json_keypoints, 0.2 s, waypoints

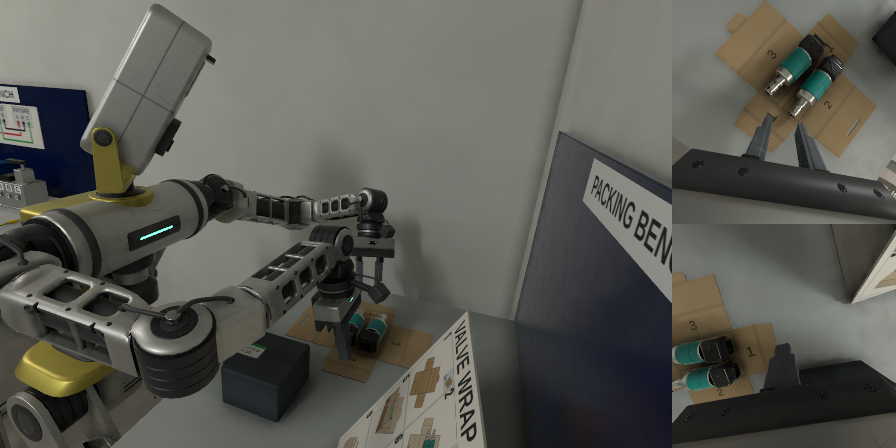R 456 70 930, 18 0 -98, 2 -100 0, 0. L 424 321 932, 15 -36 -92, -87 -49 5, 32. Base. Camera 637 -495 1382, -33 88 -33, 93 37 5
{"right": {"points": [435.0, 69.9, 1048.5, 456.0, 80.1, 930.3, 456.3, 60.1, 930.4]}, "left": {"points": [406.2, 364.6, 1042.4, 401.1, 308.2, 933.4, 446.8, 333.7, 930.6]}, "base": [0.0, 0.0, 0.000]}

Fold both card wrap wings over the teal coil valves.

{"right": {"points": [436.9, 69.7, 1030.8, 457.9, 80.2, 912.7, 458.3, 60.2, 912.6]}, "left": {"points": [408.3, 371.1, 1044.5, 417.0, 323.6, 932.5, 446.9, 354.9, 930.0]}, "base": [0.2, -0.1, 0.000]}
